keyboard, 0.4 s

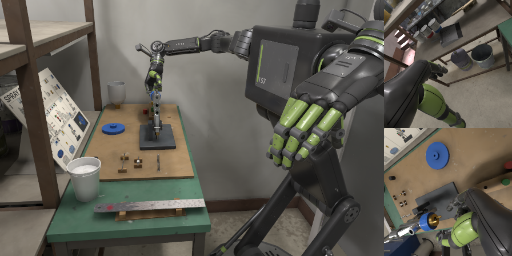R -144 346 1199, 36 32 -88, -49 86 12, 32, tips 15 14 124, 15 79 126, 6 43 74, -10 41 66, -22 39 60. L 177 181 365, 0 100 0, 92 0 39, 96, tips 15 12 123, 21 -106 124, 4 -106 125, -13 -107 122, -28 -104 102. Base. Camera 534, 2 40 92, 100 -4 0

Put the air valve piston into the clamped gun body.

R> d3 r22 s2 i15 q15 j18
